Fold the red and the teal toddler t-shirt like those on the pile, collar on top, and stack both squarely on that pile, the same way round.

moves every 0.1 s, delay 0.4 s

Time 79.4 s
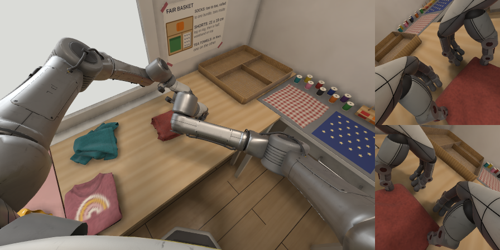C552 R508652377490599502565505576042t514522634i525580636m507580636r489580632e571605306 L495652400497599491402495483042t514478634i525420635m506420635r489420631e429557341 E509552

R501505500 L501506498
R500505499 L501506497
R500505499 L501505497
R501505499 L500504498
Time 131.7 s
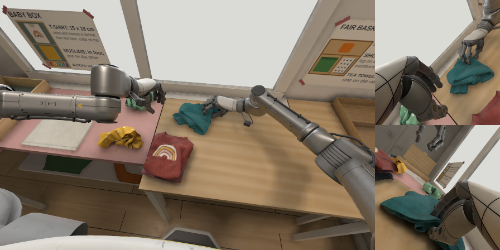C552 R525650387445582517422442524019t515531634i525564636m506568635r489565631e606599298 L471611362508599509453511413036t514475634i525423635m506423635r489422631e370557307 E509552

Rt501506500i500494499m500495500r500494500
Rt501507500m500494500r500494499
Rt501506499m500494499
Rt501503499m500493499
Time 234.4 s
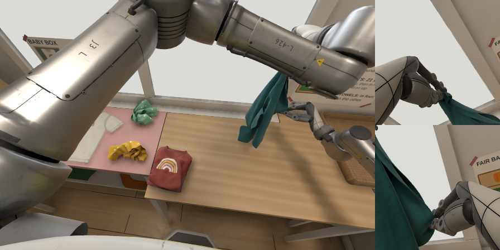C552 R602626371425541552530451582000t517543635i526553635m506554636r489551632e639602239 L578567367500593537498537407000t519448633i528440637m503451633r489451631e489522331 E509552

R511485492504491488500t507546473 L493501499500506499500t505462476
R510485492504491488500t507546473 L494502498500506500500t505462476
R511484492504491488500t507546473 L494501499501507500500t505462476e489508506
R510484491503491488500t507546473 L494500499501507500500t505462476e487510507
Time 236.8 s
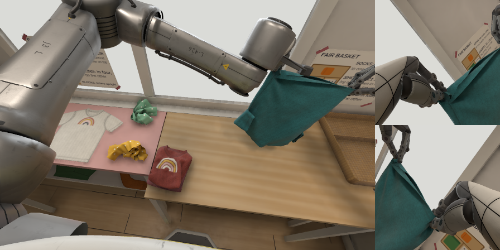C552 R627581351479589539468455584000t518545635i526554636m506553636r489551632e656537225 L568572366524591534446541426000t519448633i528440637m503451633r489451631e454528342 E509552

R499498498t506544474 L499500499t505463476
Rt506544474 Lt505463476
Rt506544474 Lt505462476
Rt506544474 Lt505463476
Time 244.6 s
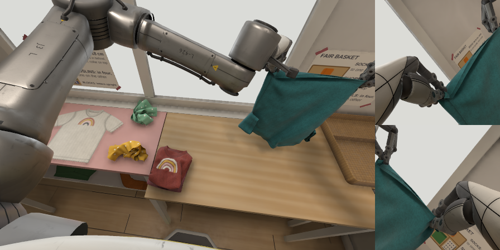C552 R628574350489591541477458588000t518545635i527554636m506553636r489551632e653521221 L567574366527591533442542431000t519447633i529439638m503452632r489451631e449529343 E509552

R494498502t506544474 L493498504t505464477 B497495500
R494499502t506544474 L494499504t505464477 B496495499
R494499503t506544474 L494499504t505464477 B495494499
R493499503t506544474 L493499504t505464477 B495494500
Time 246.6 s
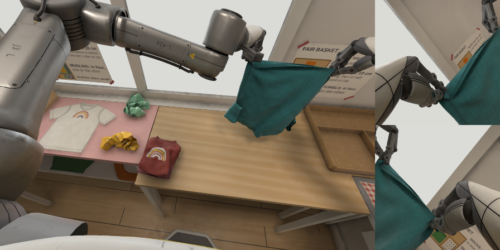C552 R614574365489591541477458588000t518545635i527554636m506553636r489551632e656550239 L553573381527591533442542431000t519447633i529439638m503452632r489451631e435529343 E509552

R487498510t506544474 L488499510t505464477 B490487499
R488498511t506544474 L488499511t505464477 B490487499
R488499511t506544474 L487498512t505464477 B489487499
R487498511t506544474 L486499512t505464477e494499499 B489487500
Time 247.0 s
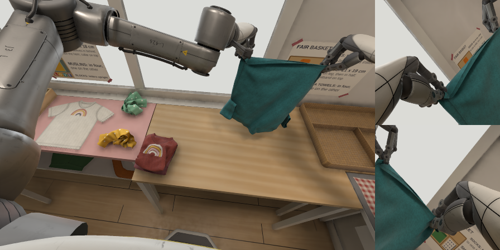C552 R609574370489591541477458588000t518545635i527554636m506553636r489551632e655555246 L548574386527591533442542431000t519447633i529439638m503452632r489451631e430530342 E509552

R486498511t506544474 L486499511t505464477e495499499 B489487500
R486498511t506544474 L486498511500499499500t505464477e495501499 B489487500
R487499512t506544474 L486499511t505464477e495502499 B489487499
R487499512t506544474 L486499512t505464477e495501499 B489487499
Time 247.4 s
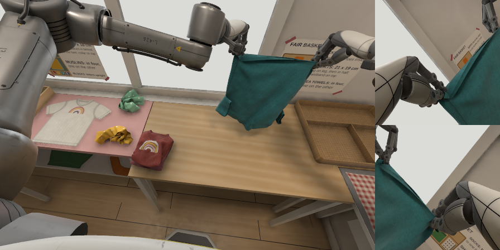C552 R604574375489591541477458588000t518545635i527554636m506553636r489551632e652560254 L543574391527591533442542431000t519447633i529439638m503452632r489451631e426530342 E509552

R487498512t506544474 L487500512t505464477 B489486500
R487498511t506544474 L487499511t505464477 B489486500
R487499511t506544474 L486498511t505464477 B489486499
R487499511t506544474 L486498511t505464477 B490487499
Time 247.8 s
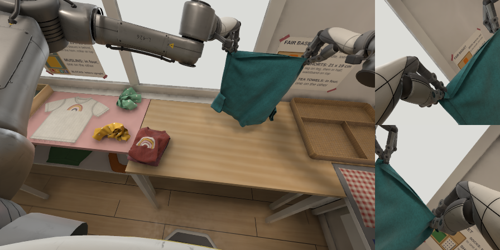C552 R599574381489591541477458588000t518545635i527554636m506553636r489551632e650563262 L538574397527591533442542430000t519447633i529439638m503452632r489451631e423530341 E509552

R486498511t506544474 L486499512t505464477 B490487500
R486498512500499500500t506544474 L486499512t505464477 B489487500
R486499512t506544474 L486499511t505464477 B489487499
R487498511t506544474 L487498510t505464477 B489487499
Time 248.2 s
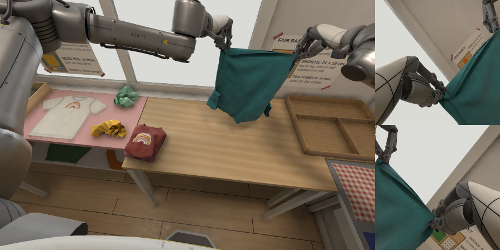C552 R594574386489591541477458588000t518545635i527554636m506553636r489551632e646566269 L532574402527591533442542430000t519447633i529439638m503452632r489451631e419530340 E509552

R488498510t506544474 L488498511t505464477 B489487500
R488499510t506544474 L488499511t505464477 B490487500
R488499511t506544474 L487499511t505464477 B490487499
R488499511t506544474 L487500511t505464477 B490488499
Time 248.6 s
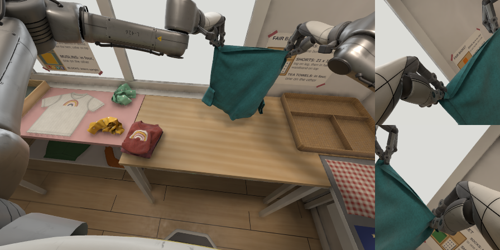C552 R589574392489591541476458587000t518545635i527554636m506553636r489551632e643567276 L527574407527591533442542430000t519447633i529439638m503452632r489451631e416530339 E509552

R488498510t506544474 L488499510t505464477 B490488500
R488498509t506544474 L487498509t505464477e502495500 B491488500
R488498509t506544474 L488498509t505464477e502496500 B491488500
R489498509t506544474 L489498509t505464477 B491489499
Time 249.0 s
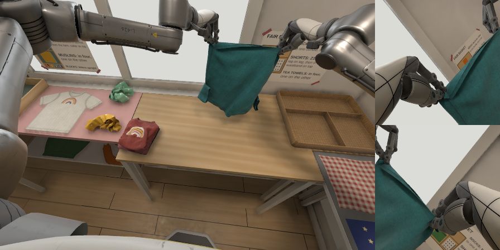C552 R584574397489591540476458588000t518545635i527554636m506553636r489551632e638569282 L522574413527591533442542430000t519447633i529439638m503452632r489451631e414530338 E509552

R490499509t506544474 L489500509t505464477 B491490499
R490499509t506544474 L490499508t505464477 B491490500
R489499508t506544474 L489499508t505464477 B492490500
R490499507t506544474 L490499507500499500500t505464477 B492490500
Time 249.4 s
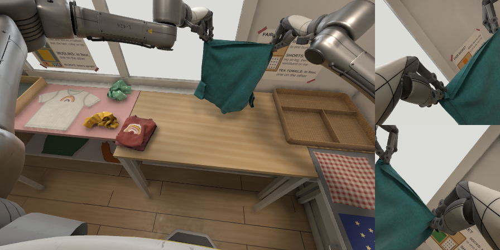C552 R579573402489591541476458587000t518545635i527554636m506553636r489551632e634569288 L518574418527591533442542430000t519447633i529439638m503452632r489451631e413528337 E509552

R491498507t506544474 L491499507t505464477 B493490499
R492498507t506544474 L491499507t505464477 B493491499
R493498507t506544474 L492499507t505464477 B493492500
R492499506t506544474 L492499506t505464477 B493492500
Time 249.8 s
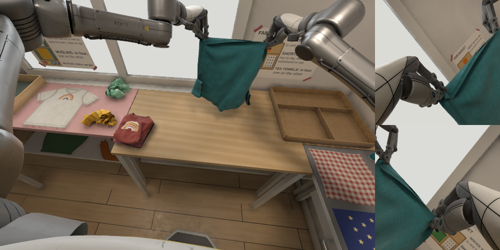C552 R575574406489591541476458587000t518545635i527554636m506553636r489551632e631570293 L514574422527591533442542430000t519447633i529439638m504452632r489451631e412527337 E509552

R491499505t506544474 L491498505t505464477 B494492500
R493499505t506544474 L492498504t505464477 B495493500
R494499505t506544474 L494499504t505464477 B495494500
R494499504t506544474 L495500505t505464477 B495494499
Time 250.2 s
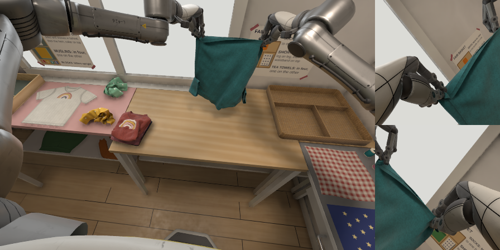C552 R571574410489591541476458587000t518545635i527554636m506553636r489551632e627570296 L510574425527591533443542430000t519447633i529439638m504452632r489451631e412527337 E509552

R495498503t506544474 L494499504t505464477 B495495499
R496498503t506544474 L495498502t505464477 B496495500
R495498502t506544474 L495498501t505464477 B497495500
R495498502t506544474 L496500502t505464477 B497496500
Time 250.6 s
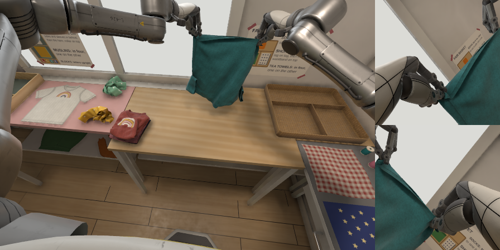C552 R569574413489591541476458587000t518545635i527554636m506553636r489551632e624570299 L507574428527591533443542430000t519447633i529439638m504452632r489451631e412526336 E509552

R497499502t506544474 L497500502t505464477 B497497500
R497499501t506544474 L496500501t505464477 B498498500
R498499500t506544474 L496499500t505464477 B498498500
R498499500t506544474 Lt505464477
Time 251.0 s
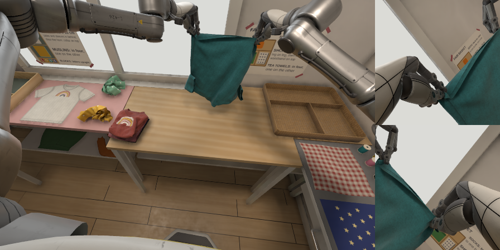C552 R567573415489591541476458587000t518545635i527554636m506553636r489551632e622570301 L506573430527591533443542430000t519447633i529439638m504452632r489451631e412525336 E509552

Rt506544474 L499499499t505464477
Rt506544474 Lt505464477 B500499500
Rt506544474 Lt505464477
Rt506544474 Lt505464477
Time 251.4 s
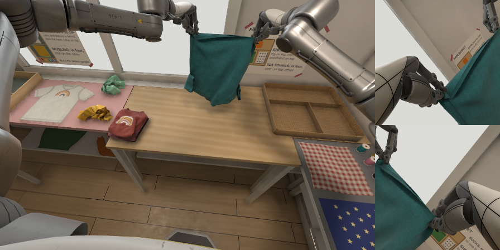C552 R566574416489591541476458587000t518545635i527554636m506553636r489551632e621570301 L505574431527591533443542430000t519447633i529439638m504452632r489451631e413525336 E509552

Rt506544474 Lt505464477
Rt506544474 Lt505464477
Rt506544474 Lt505464477
Rt506544474 Lt505464477
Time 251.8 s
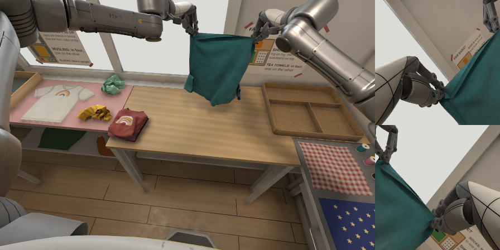C552 R566574416489591541476458587000t518545635i527554636m506553636r489551632e621570302 L504574431527591533443542430000t519447633i529439638m504452632r489451631e413525336 E509552

Rt506544474 Lt505464477
Rt506544474 Lt505464477
Rt506544474 Lt505464477
Rt506544474 Lt505464477
Rt506544474 Lt505464477
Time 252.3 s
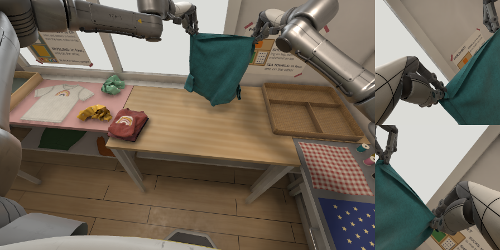C552 R566574416489591541476458587000t518545635i527554636m506553636r489551632e621570302 L504574431527591533443542430000t519447633i529439638m504452632r489451631e413525336 E509552

Rt506544474 Lt505464477
Rt506544474 Lt505464477
Rt506544474 Lt505464477
Rt506544474 Lt505464477
Rt506544474 Lt505464477
Rt506544474 Lt505464477
Rt506544474 Lt505464477
Rt506544474 Lt505464477
Rt506544474 Lt505464477
Rt506544474 Lt505464477
Rt506544474 Lt505464477
Rt506544474 Lt505464477
Rt506544474 Lt505464477
R498499494t506544474 L498499493t505464477
R496499489499500500500t506544474 L496499487499500501500t505464477
R494499483498499499500t506544474 L493499479498499502500t505464477
R492499478497499499500t506544474 L492499472498499502500t505464477
R490500473496499499500t506544474 L491501468497499502500t505464477
R490501472496499499500t506544474 L490502467497499502500t505464477
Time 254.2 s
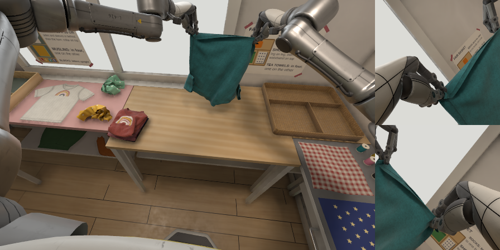C552 R566574415489591541476458587000t518545635i527554636m506553636r489551632e621570301 L504574430527591533443542430000t519447633i529439638m504453632r489451631e412525335 E509552

R491502472496499499500t506544474 L491503466497499502500t505464477
R491503472496499499500t506544474 L491504466496499503500t505464477e487492491
R491503471496499499500t506544474 L492504467496499503500t505464477e489490491
R492504471496499499500t506544474 L492504467496499503500t505464477e490492492
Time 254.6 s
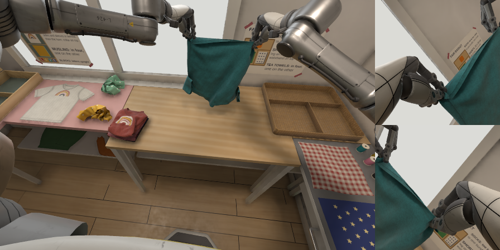C552 R563574406490592537474462589000t518545635i527554636m506553636r489551632e624570299 L501574420524592530443539428000t519446633i529439638m504453632r489451631e405523332 E509552

R492505471496499499500t506544474 L491505466496499503500t505464477e489495492
R491505471495498499500t506544474 L491506466497500502500t505465477e490495492
R491506470495498499500t506544474 L492507467496499502500t505465477e490495492
R492506470496499499500t506544474 L492506468496499503500t505465477e492496493
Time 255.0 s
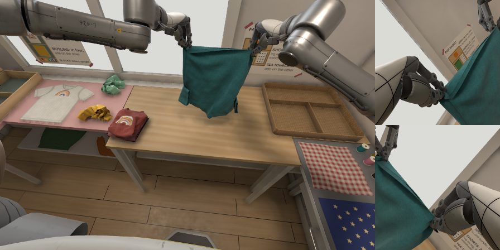C552 R559576394491594532473466590000t518545635i527554636m506553636r489551632e628571295 L497576406520594527443534425000t519446632i529439638m504453632r489451631e397521327 E509552

R493506471496499499500t506544474 L492507468496499503500t505465477e492496493
R492506471496499499500t506544474 L492506468497499503500t505465477
R492506470495499498500t506544474 L492507468496499503500t505465477
R492507469495499498500t506544474 L492508467496500503500t505465477
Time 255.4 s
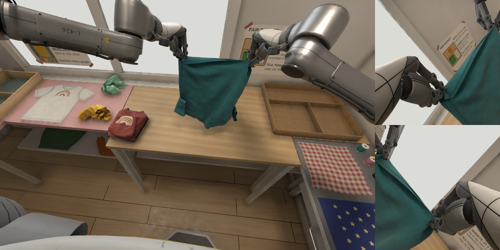C552 R555579382492596527471472591000t518545635i527554636m506553636r489551632e631571292 L494579392517596523444528422000t519446632i529439638m504453632r489451631e391520323 E509552

R492508468494499498500t506544474 L493508466495500504500t505465477
R493509466494500498500t506544474 L494509464495500504500t505465477
R494510464494500498500t506544474 L496510464495500504500t505465477e499494497
R495511464493500498500t506544474e504498496 L496511465494500504500t505465477
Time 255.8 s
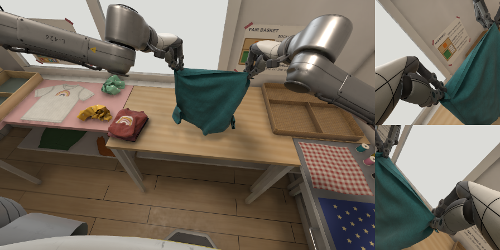C552 R552582369493597521469478592000t518545635i527555636m506553636r489551632e633572289 L490582378513597518444522420000t519446632i529439638m504454631r489451631e386519319 E509552

R496512468493500498500t506544474e504499496 L497512468494500504500t505465477
R496514472494500498500t506543474 L498514472495500504500t505465477
R496517478495500498500t506543474e496516498 L498517478496500503500t505465477e508495505
R495517484496499499500t506543474e471561500 L499519483496500502500t505465477e516478504
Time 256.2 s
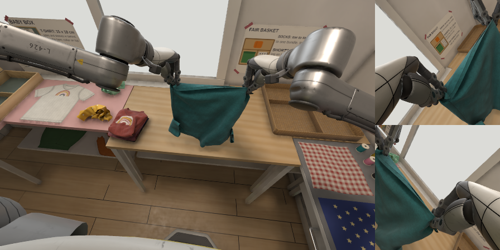C552 R550586354496599514468486594000t518545635i527555636m506553636r489551632e635573287 L487586363508599512443514419000t519446632i529439638m504454631r489451631e384517317 E509552

R498522487496499499500t506543474e451592494 L498522487497500502500t505465477e518480506
R500530488497500499500t506543474e454580484 L498528488498500502500t505465478m501504498e512501510
R499534490498501498500t506543474e474548479 L498532490498500502500t505465478e507519513
R498536492498501498500t506543474e491527479 L498535492t505465478e506526514
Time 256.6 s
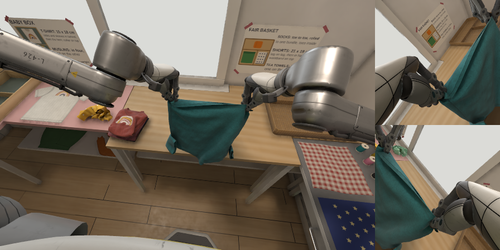C552 R548593342499600506468494595000t518545635i527555636m506553636r489551632e635576286 L486593351503600505443506418000t519446632i529439638m504454631r489451631e385516317 E509552

R499535494t506543474e498518479 L499535494499500501500t504465478
R500534496t506543474 L500534497t505465477
R501533498t506543474 L501533498t504465477
R500533498t506543474 L500533498t504465477
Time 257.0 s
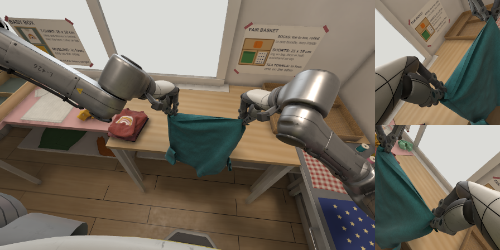C552 R547605337499600501468499595000t518545634i527555636m506553636r489551632e619607279 L485605346500600501443501418000t519446632i529438638m504454631r489451631e390516321 E509552

R500532498t506543474 L499531498t504465477
R500529498t506543474 L499529498t504465477e502526505
R500524498t506543474 L500524498t504465477e504519505
R500518498t506543474 L500518499t504465477e503513504
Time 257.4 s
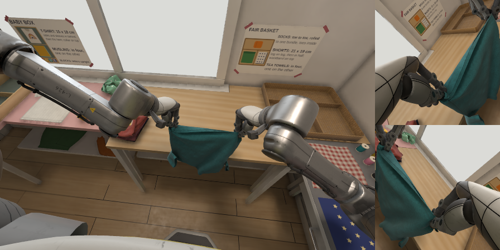C552 R547620336500600500468500595000t518545634i527555636m506553636r489551632e619614269 L485620345499600500443500418000t519446632i529438638m504454631r489450631e392528326 E509552

R500510499t506543474 L500510499t504465477
R500504499t506543474 Lt504465477
Rt506543474 L500500499t504465477
Rt506543474 Lt505465477
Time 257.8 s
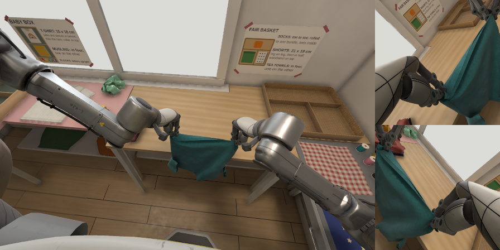C552 R547633335500600500468500595000t518545634i527555636m506553636r489551632e618619261 L485633344499600500443500418000t519446632i529439638m504454631r489450631e393539329 E509552

Rt506543474 Lt505465477
Rt506543474 Lt505465477
Rt506543474 Lt505465477
R501499499t506543474 L501499499t505465477
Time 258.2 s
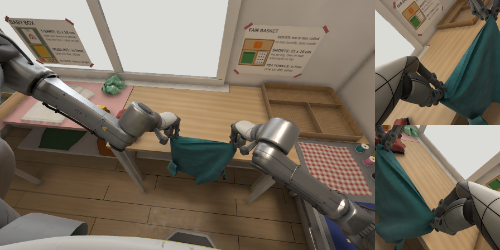C552 R547637335500600500468500595000t518545634i527555636m506553636r489551632e618620259 L485637344500600500443500418000t519446632i529439638m504455631r489450631e394542329 E509552

Rt506543474 L502499500t505465477
Rt506543474 Lt505465477
Rt506543474 Lt505465477
Rt506543474 Lt505465477
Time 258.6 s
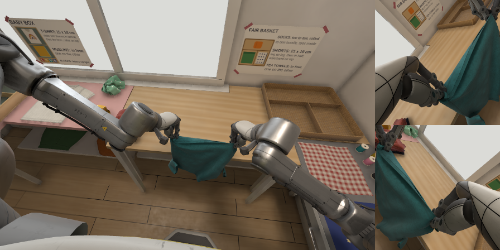C552 R547637335500600500468500595000t518545634i527555636m506553636r489551632e618620259 L485637344500600500443500418000t519446632i529439638m504455631r489450631e394542329 E509552

Rt506543474 Lt505465477
Rt506543474 Lt505465477
Rt506543474 Lt505465477
Rt506543474 Lt505465477
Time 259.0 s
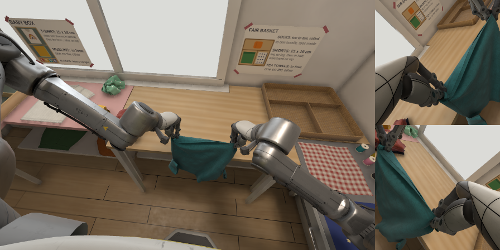C552 R547637336500600500468500595000t518545634i527555636m506553636r489551632e618620259 L486637345500600500443500418000t519446632i529439638m504455631r489450631e394542329 E509552

Rt506543474 Lt505465477
Rt506543474 Lt505465477
Rt506543474 Lt505465477
Rt506543474 Lt505465477
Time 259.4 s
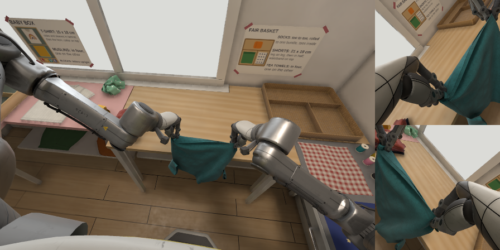C552 R547637336500600500468500595000t518545634i527555636m506553636r489551632e618620259 L486637345500600500443500418000t519446632i529439638m504455631r489450631e394542329 E509552

Rt506543474 Lt505465477
Rt506543474 Lt505465477
Rt506543474 Lt505465477
R500500500t506543474 L500500499t505465477
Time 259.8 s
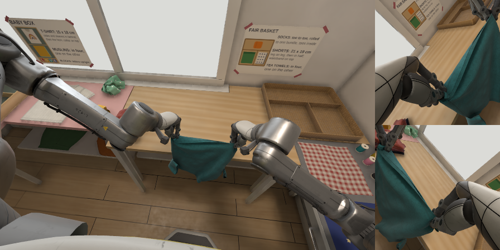C552 R547637336500600500468500595000t518545634i527555636m506553636r489551632e618620259 L486637345500600500443500418000t519446632i529439638m504455631r489450631e394542329 E509552

R501502502t506543474 L500502501t505465477
R501505505t506543474 L501505505t505465477
R502509509t506543474 L502509509t505465477
R503512513t506543474 L502512513t505465477
R503514515t506543474 L502514515t505465477
R503515516t506543474 L502515516t505465477
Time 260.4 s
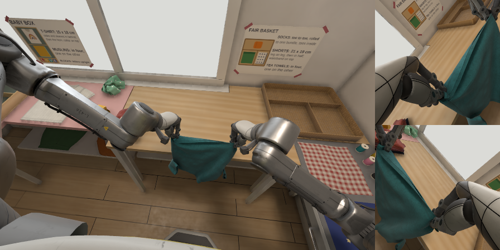C552 R548637337500600500468500595000t518545634i527555636m506553636r489551632e618620259 L486638345500600500443500418000t519446632i529439638m504455631r489450631e394543329 E509552

R503515516t506543474 L502514516t505465477
R502514515t506543474 L502514516t504465477e508509504
R502514516t506543474 L503514516t505465477e510508505
R503514517t506543474 L503514517t505465477e508509504
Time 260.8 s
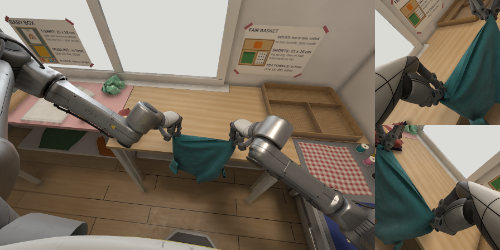C552 R548643343500600500468500595000t518546634i527555636m506553636r489551632e617621260 L487644352499600500443500418000t519446632i529439638m504455631r489450631e396546330 E509552

R503514517500500500500t506543474 L502513518500500500500t504465477e509510504
R503513517499500500500t506543474 L503513517499500500500t504465477e511507505
R503514517t506543474 L503514517t504465477
R503514517499500499500t506543474 L503513518499500501500t504465477
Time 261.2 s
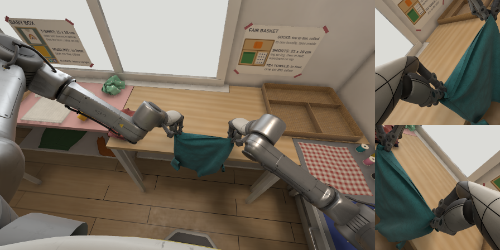C552 R550650351500600500468500595000t518546634i527555636m506553636r489551632e615621262 L488650359499600500443500418000t519446632i529439638m504455631r489450631e399550332 E509552

R503513517499500499500t506543474 L503513518t504465478
R503512518499500499500t506543474 L503512518500500501500t504465477
R503511519t506543474 L503512518499500501500t504465477
R503511518499500500500t506543474 L503511518499500501500t504465477
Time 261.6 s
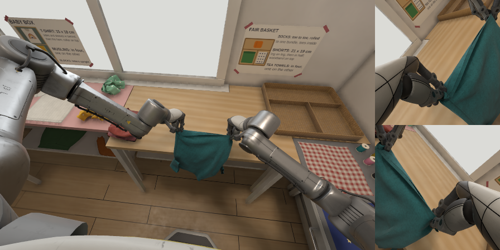C552 R551656358500600498468502595000t518546634i527555636m506553636r489551632e613621266 L489656367499600498442498418000t519446632i529439638m504455631r489450631e403553334 E509552

R503509519499500500500t506543474 L503509519t504465477
R503508520t506543474 L503507519500500501500t504466478
R503507520500500499500t506543474 L503507520499500501500t504466478e519501506
R503507520499500499500t506543474 L503507521t504466478e521500506
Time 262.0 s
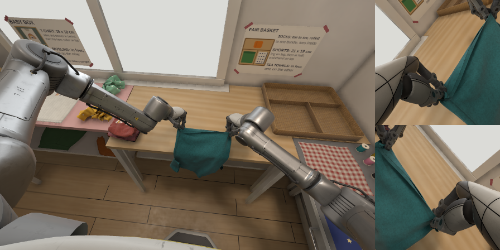C552 R552662367502600496468505595000t518546634i527555636m506553636r489551632e610620272 L490662376497600496442495418000t519445632i529439638m504455631r489450631e409556336 E509552

R504505521t506543474 L503506522t504466478
R504505521t506543474 L503505521500500501500t504466478
R503505520500500500500t506543474 L503505519t504466478
R503503518t506543474 L503503518500500501500t504466478
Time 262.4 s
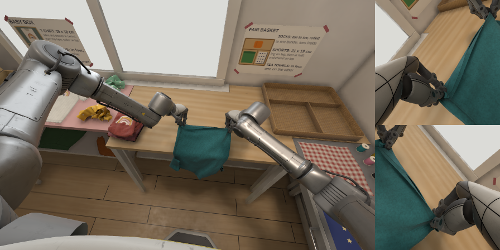C552 R553666376502600494468507594000t518546634i527555636m506553636r489551632e606618278 L491666385496600494442493419000t519445632i529439638m504455631r489450631e416557338 E509552

R502501513500500499500t506543474 L502501514t504466478
R501500509t506543474 L502499509t504466478
R501499503500500500500t506543474 L500499504t504466478
R500498500t506543474 Lt504466478
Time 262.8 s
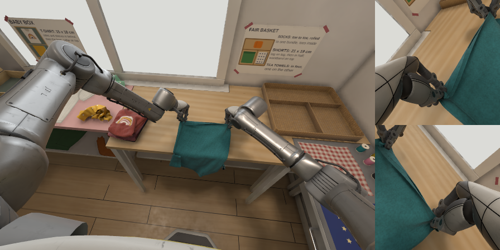C552 R555670385502600492468508594000t518546634i527555636m506553636r489551632e601615285 L493670394495600493442492419000t519445632i529439638m504455631r489450631e424558340 E509552

Rt506543474 Lt504466478
Rt506543474 Lt504466478
Rt506543474 Lt504466478
Rt506543474 Lt504466478
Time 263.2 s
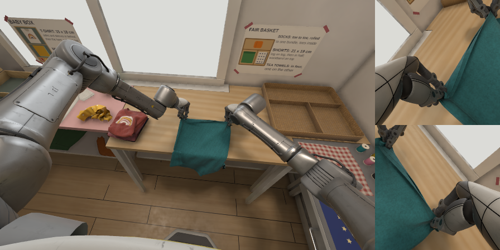C552 R555670389503600492468509594000t518546634i527555636m506553636r489551632e599613289 L493670398495600493442492419000t519445632i529439638m504455631r489450631e428558341 E509552

Rt506543474 Lt504466478
Rt506543474 Lt504466478
Rt506543474 Lt504466478
Rt506543474 Lt504466478
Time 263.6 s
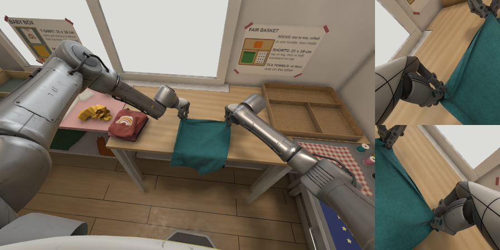C552 R555670389503600492468509594000t518546634i527555636m506553636r489551632e599613289 L493670398495600493442492419000t519445632i529439638m504455631r489450631e428558341 E509552

Rt506543474 Lt504466478
Rt506543474 Lt504466478
Rt506543474 Lt504466478
Rt506543474 Lt504466478
Rt506543474 Lt504466478
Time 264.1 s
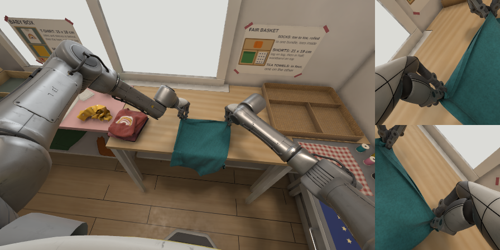C552 R555670389503600492468509594000t518546634i527555636m506553636r489551632e599613289 L493670398495600493442492419000t519445632i529439638m504455631r489450631e428558341 E509552

Rt506543474 Lt504466478 B501500500
Rt506543474 Lt504466478 B506500500
Rt506543474 Lt504466478 B514500500
Rt506543474 Lt504466478 B522500500
